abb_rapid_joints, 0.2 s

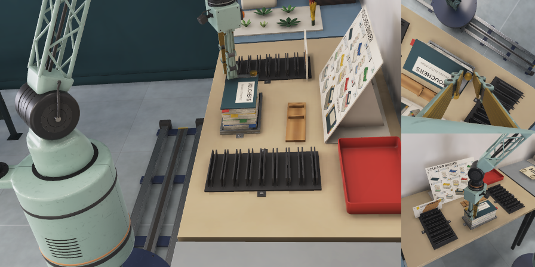R joints 47 26 120 0 35 -160, 459 -455 126, 0 0 -100, 92 40 0, 33. Torso joints 12. Camera -1107 -678 942, 81 19 -56, 13 -98 -13
MoveAbsJ [46.6,25.7,119.8,-0.4,34.6,-160.0], vmax, fine, tool0;
g_MoveTo 33.4;
Set_torso [12.4];

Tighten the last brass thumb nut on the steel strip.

MoveAbsJ [46.6,25.7,119.8,-0.4,34.6,-158.0], vmax, fine, tool0;
g_MoveTo 0.3;
